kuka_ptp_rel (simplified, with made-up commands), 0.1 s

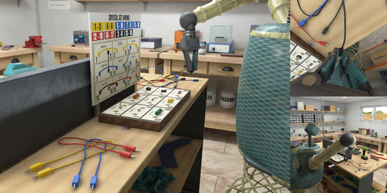R joints 138 29 57 121 -34 -67 89, 497 3 987, -31 14 -94, -43 -90 1, 11. Torso joints 488. Base. Camera -414 1007 1219, 75 -60 -27, -62 -79 2

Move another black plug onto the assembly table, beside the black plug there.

PTP_REL {A1 0.57, A2 0.29, A3 -0.49, A4 -0.47, A5 0.48, A6 0.06, A7 0.94}
GRIP(0.1)
